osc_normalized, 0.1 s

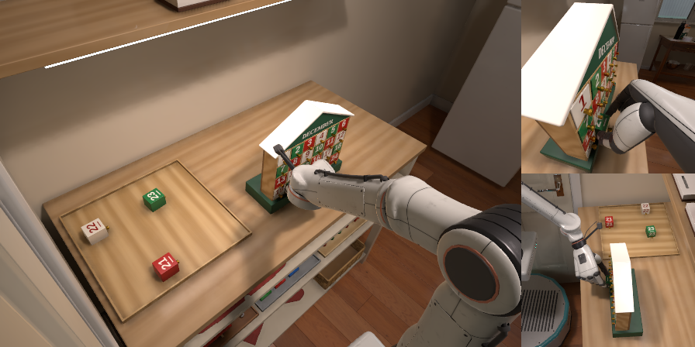R 588 -196 92, 51 1 -86, 3 -100 1, 22, tips 21 37 176, 21 96 178, 9 64 89, -14 61 79, -31 60 72. Base. Camera 89 345 852, 55 -44 -71, -58 -81 6

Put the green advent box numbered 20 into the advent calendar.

[-0.010, 0.000, 0.001, 0.000, 0.000, 0.000, 0.66, -0.003, -0.006, 0.001, -0.001, 0.010, 0.001, 0.000, 0.000, 0.000, 0.000, 0.000, 0.000, 0.000, 0.000, 0.000, 0.000, 0.000, 0.000]
